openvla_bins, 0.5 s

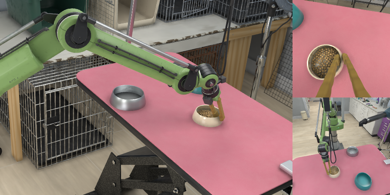R 304 79 2032, 30 62 72, 82 21 -53, 6. Camera 1071, 8 -87 -49

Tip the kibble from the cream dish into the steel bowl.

126 113 120 129 127 127 0
